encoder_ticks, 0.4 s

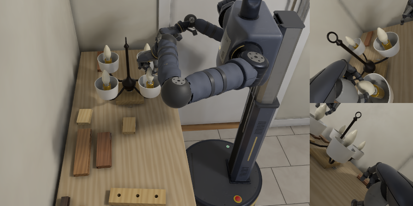R joints -29 24 35 131 79 -55 -41, 393 -324 963, 47 24 -85, 76 38 53, 32, tips 15 14 124, 15 79 126, 6 44 74, -10 40 66, -21 39 60. L joints 100 38 -96 127 65 -63 59, 437 27 1066, -1 0 -100, -78 62 1, 14, tips 14 -25 124, 15 -64 126, 7 -45 70, -10 -42 61, -21 -41 56. Torso joints 740. Base. Camera 390 1093 1894, 2 -72 -69, -100 -2 0
1717,2317,2447,3535,2942,1424,1585,32,15,14,124,15,79,126,6,44,74,-10,40,66,-21,39,60,3187,2478,953,3497,2793,1326,2722,14,14,-25,124,15,-64,126,7,-45,70,-10,-42,61,-21,-41,56,740,0,0,2048

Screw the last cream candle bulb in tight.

1717,2317,2446,3535,2941,1424,1586,32,15,14,124,15,79,125,6,44,75,-10,40,66,-21,40,60,3187,2478,953,3496,2793,1326,2721,0,10,-44,120,21,-47,120,6,-45,69,-10,-42,61,-21,-41,56,740,0,0,2048
